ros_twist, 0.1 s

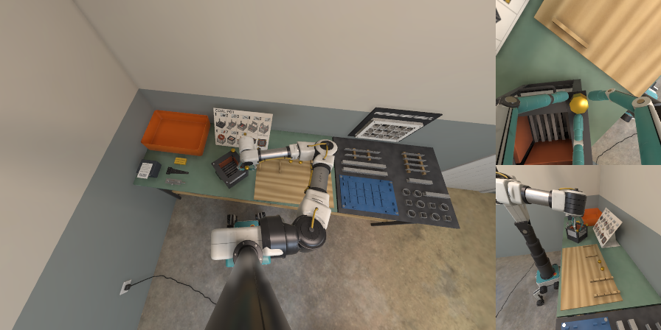R 448 -27 952, 0 0 -100, -100 5 0, 36, tips 0 -25 199, 21 12 200, -22 12 200. Base. Camera 36 -10 1973, 39 -2 -92, -7 -100 0

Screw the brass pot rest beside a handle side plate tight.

twist: {linear: {x: 0.004, y: 0.003, z: 0.002}, angular: {x: 0.02, y: 0.00, z: 2.30}}
gripper: {position: 0.036}
thumb: {thumb_x: 0.000, thumb_y: 0.000, thumb_z: 0.000}
index: {index_x: 0.000, index_y: 0.000, index_z: 0.000}
middle: {middle_x: 0.000, middle_y: 0.000, middle_z: 0.000}
cmd_vel: {linear: {x: 0.000, y: 0.000}, angular: {z: 0.00}}
